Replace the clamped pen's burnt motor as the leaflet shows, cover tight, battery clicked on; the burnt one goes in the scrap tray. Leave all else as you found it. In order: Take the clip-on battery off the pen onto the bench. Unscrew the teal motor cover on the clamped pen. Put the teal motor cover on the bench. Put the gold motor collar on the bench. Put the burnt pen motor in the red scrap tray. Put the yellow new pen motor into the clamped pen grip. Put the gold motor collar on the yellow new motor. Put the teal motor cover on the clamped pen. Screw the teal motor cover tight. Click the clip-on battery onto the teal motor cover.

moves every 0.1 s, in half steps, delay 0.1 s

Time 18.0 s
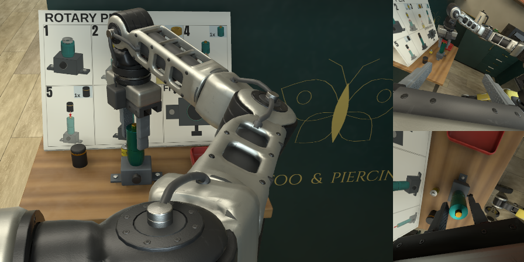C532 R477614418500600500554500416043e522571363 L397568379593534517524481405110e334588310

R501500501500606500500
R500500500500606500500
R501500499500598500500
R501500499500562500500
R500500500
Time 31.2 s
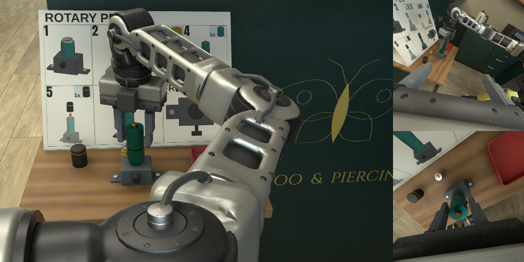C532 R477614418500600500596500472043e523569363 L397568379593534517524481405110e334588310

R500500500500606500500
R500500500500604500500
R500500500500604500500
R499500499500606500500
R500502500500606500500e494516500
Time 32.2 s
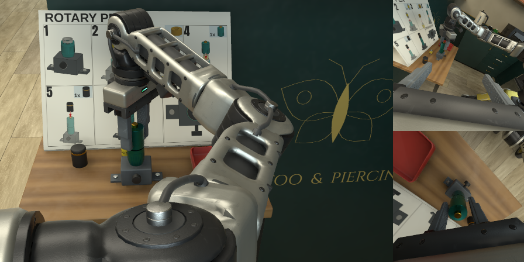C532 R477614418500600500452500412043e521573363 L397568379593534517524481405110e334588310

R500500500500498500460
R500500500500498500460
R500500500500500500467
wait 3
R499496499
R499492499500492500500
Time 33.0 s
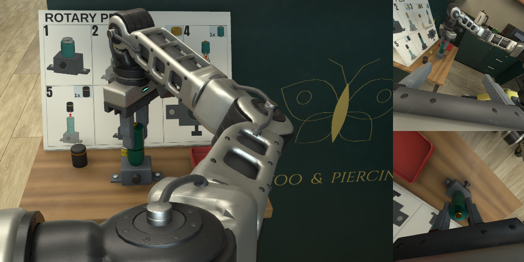C532 R477614418500600500451500413032e521573363 L397568379593534517524481405110e334588310

R499492499500458500500
R499492499500420500500
R499492499500402500500
R499492499500400500500
R499492499500400500500
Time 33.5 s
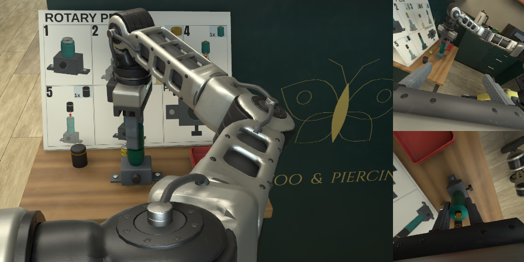C532 R477614418500600500500500400032e522572363 L397568379592534517524481405110e334588310

R499492499500400500500
R499492499500400500500
R499492499501398501500
R499492499501398501500
R499492499500400500500
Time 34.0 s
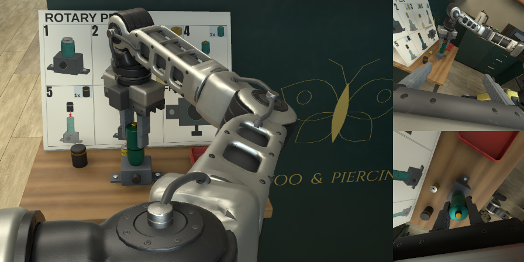C532 R477614418500600500581500442032e522570363 L397568379592534517524481405110e334588310

R499492499501400501500
R499492499501400501500
R499492499501400501500
R499492499501398501500
R499492499501398501500
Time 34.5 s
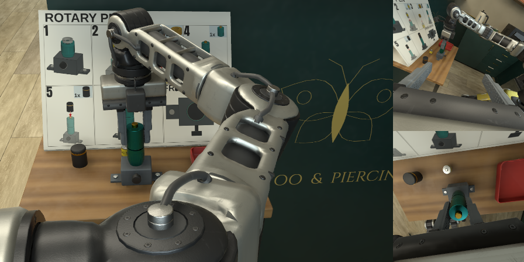C532 R477614418500600500595500532032e523569364 L397568379592534517524481405110e334588310

R499492499501400501500
R499494499501400501500
R499494499501400501500
R499494499500400500500
R499494499500398500500
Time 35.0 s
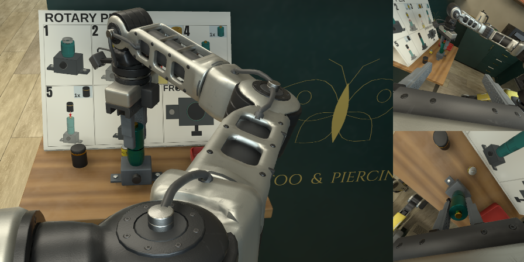C532 R477613418500600500529500596032e523567364 L397568379593534517524481405110e334588310

R499494499499398501500
R499494499499408501500
R499494499500444500500
R500498500500480500500
hold
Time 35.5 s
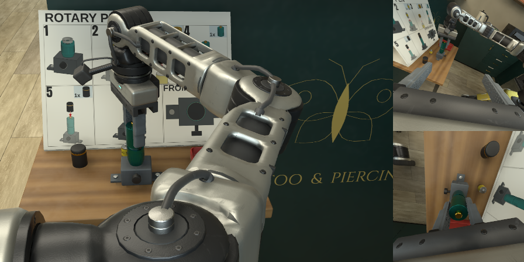C532 R477613418500600500450500587032e523566364 L397568379593534517524481405110e334588310

hold
R501482499
R501462499
R500446500
R497444497500504500500
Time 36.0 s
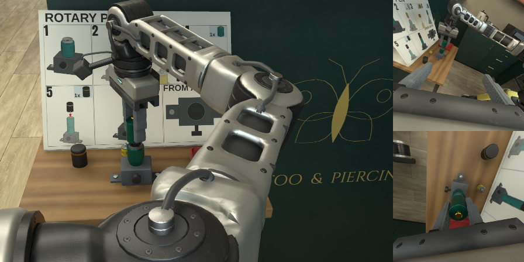C532 R477609418500600500448500586032e523564364 L397568379593534517524481405110e334588310

R488462487500516500500
R480486478500528500500
R477506472499534499500
R474514469499536501500
R473516471499536501500
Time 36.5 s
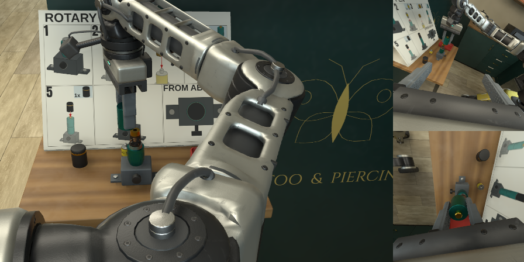C532 R473601413500600500465500594032e523561364 L397568379593534517524481405110e334588310

R474514472500536500500
R473516471500536500500
R474516469500536500500
R477520472500536500500
R477526475499538501500
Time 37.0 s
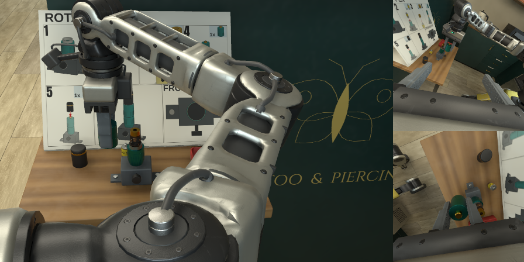C532 R466605405500600500499500600032e523565364 L397568379593534517524481405110e334588310

R480538478499538501500
R484552482500536500500
R488566487500536500500
R492576491500534500500
R496572496500530500500
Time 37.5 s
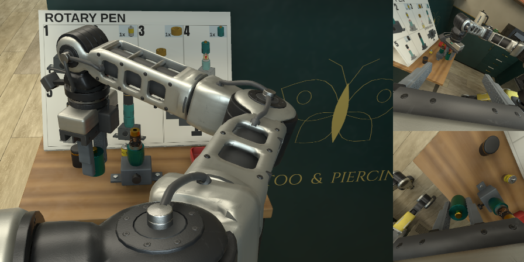C532 R461618400500600500534500594032e522571363 L397568379593534517524481405110e334588310

R499562499500524500500
R499546499
R500530500501504501500
R500514500
hold
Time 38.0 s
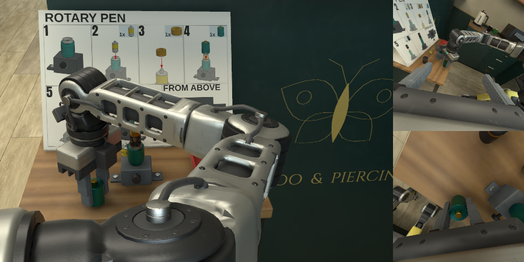C532 R460633399500600500550501586032e522578362 L397568379592534517524481405110e334588310

hold
R500500500500500500520
hold
hold
hold
